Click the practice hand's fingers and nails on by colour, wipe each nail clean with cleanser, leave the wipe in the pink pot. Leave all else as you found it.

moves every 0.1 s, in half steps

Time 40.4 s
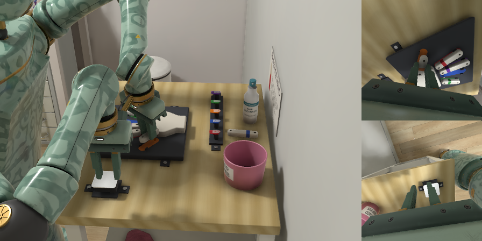C535 R462656427500600500400500508027e440623362 L481667480508598517425494566017e465582535

hold
hold
L500502498
L499506496
L497508496
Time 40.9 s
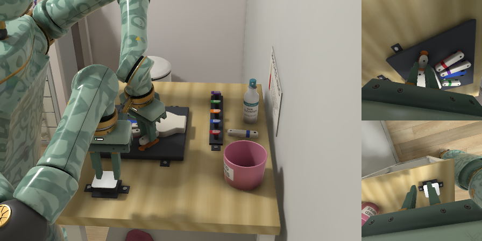C535 R461656427500600500400500508027e440623362 L481668479508598517425494566017e465583534

L498508498
L498510500
L498512502
L498518502
L498524502
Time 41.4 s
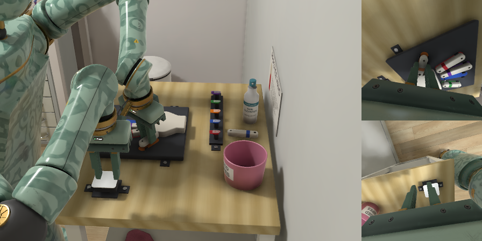C535 R461656427500600500400500508027e440623362 L480669479509598518425495566017e465583533

L498524502499500504500
L498522502499500504510
L499522504497500505505
L500512502
L498488500491500506500
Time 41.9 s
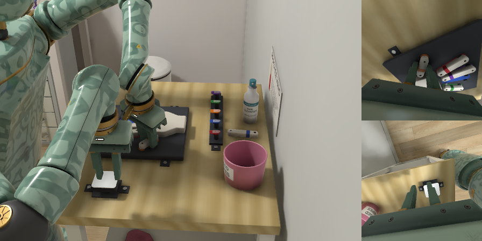C535 R462656427500600500400500508027e440623362 L480672479507598517425494566022e466585533

L498480498485500507500
L500478500481500507500
L503478504479500510500
L510482510485500509500
L515486516492500503500
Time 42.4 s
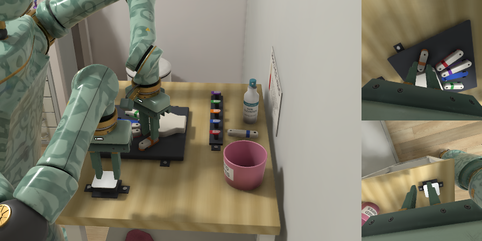C535 R461656427500600500400500508027e440623362 L482667481500600501425500566022e468587545

L510492512
hold
L498500500500500500500
L498500500500500500478
hold
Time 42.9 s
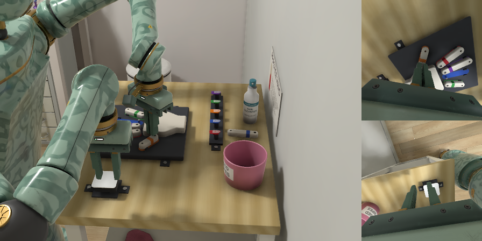C535 R461656427500600500400500508027e440623362 L483666482500600500425500566000e468587548

L500498500
hold
L500500500
L498510500
L498520500
L498520500
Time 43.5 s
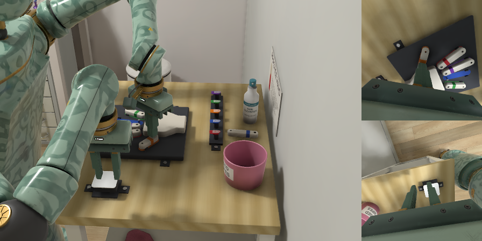C535 R461656427500600500400500508027e440623362 L483668482500600500425500566000e468588548

L498516500
L498514500
L498520500
L498524500
L498526500
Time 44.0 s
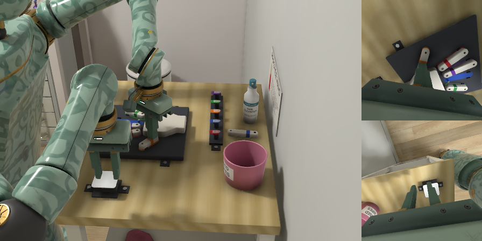C535 R461656427500600500400500508027e440623362 L483670482501600500425501566000e469589547

L500528500
L500530502
L498532500
hold
L498534500
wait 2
L498510500
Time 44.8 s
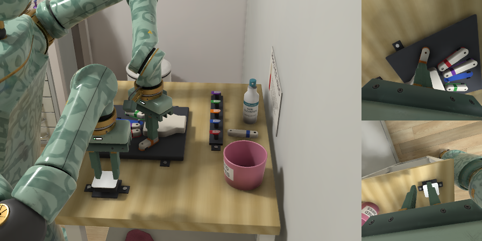C535 R461656427500600500400500508027e440623362 L483670482501600500425501566000e469589547

L500486500
L500464500
L500452502500502500500
L521470504502512500500
L550492508504524499500
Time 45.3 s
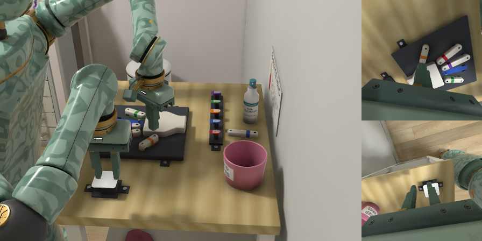C535 R461655427500600500400500508027e440623362 L485662483500600501428500569000e467586548

L579500511506538497500
L602500515509548494500
L615500517509554492500
L620500516509558492532
L625500517508558490500
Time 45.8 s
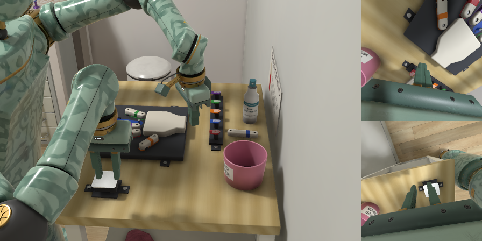C535 R461656427500600500400500508027e440623362 L513662488506600507466496594010e472598545

L622500515506558489500
L614502513506554487500
L599508511504546489500
L568516508503532491500
L538520506501518494500
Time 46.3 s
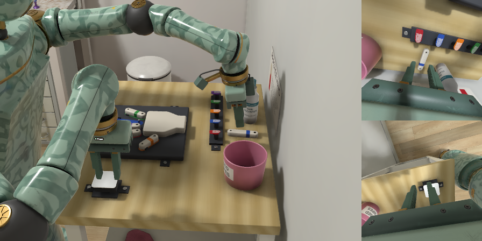C535 R462656427500600500400500508027e440623362 L540665493516598507510492599032e475611534

L516512501
hold
L500500498500502498500
hold
L498498500
